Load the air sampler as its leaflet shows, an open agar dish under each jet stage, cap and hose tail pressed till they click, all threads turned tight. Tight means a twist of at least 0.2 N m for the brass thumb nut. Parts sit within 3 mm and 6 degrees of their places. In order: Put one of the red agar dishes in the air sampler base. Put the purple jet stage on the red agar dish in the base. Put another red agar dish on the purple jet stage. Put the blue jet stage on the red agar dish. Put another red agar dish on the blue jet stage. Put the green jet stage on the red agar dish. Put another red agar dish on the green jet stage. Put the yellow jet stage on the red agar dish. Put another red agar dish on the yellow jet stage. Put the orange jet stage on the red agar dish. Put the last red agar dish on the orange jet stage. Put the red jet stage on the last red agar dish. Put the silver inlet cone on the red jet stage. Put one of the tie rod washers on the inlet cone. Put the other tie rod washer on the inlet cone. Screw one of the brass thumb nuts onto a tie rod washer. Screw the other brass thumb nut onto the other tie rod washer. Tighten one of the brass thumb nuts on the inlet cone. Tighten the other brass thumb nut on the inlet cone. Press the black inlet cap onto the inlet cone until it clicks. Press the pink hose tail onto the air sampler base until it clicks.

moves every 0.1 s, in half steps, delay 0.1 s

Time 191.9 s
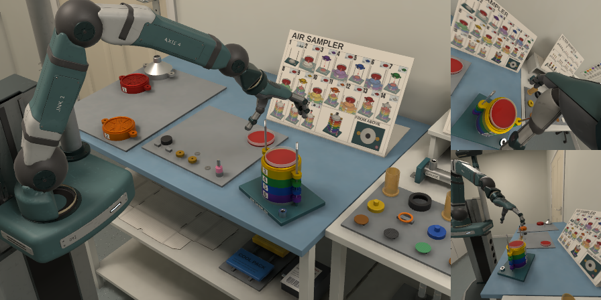C534 R514708586501600500593499537096t515471614i521622614m504623615e415618542

hold
hold
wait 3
R501502498
hold
hold
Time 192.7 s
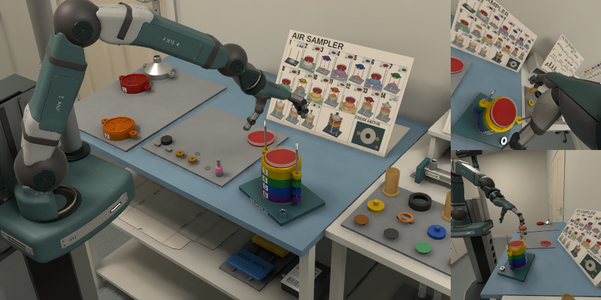C534 R514709586500600500593500537096t515471613i521622614m504623615e415618542

hold
hold
B496500500
B490500500
B482500500
B475500500
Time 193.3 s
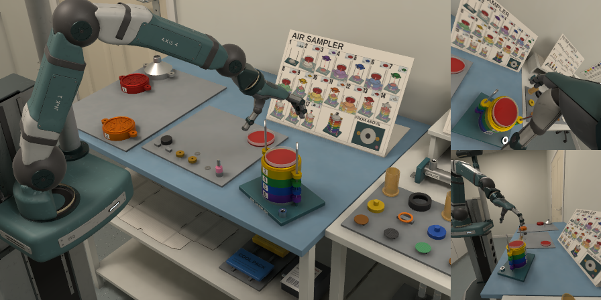C534 R511709588500600500593500537096t515471613i521622614m504623615e412618544

B467500500
B461500500
B455500500
B449500499
B443500499
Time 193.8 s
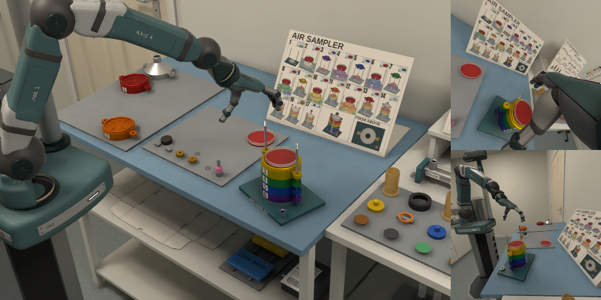C534 R494709601500600500593500537096t515471613i521622614m504623615e395618557

B438500499
B435500500
B431500499
B428500499
B426500499
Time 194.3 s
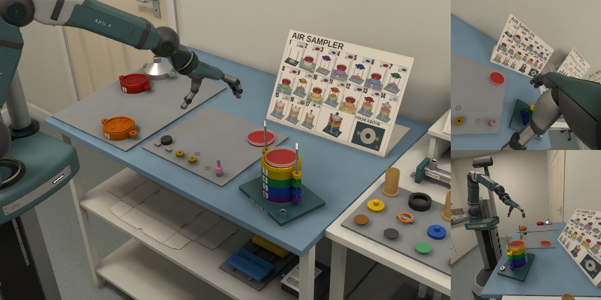C534 R467709621500600500593500537096t515471613i521622614m504623615e367618578

B425500500
B425500500
B425500499
B427500499
B429500499
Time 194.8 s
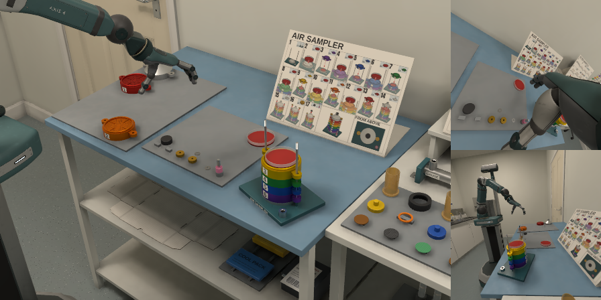C534 R435709644500600500593500537096t515471613i521622614m504623615e336618601

B431500500
R500500500 B434500499
B439500499
B444500499
B449500500
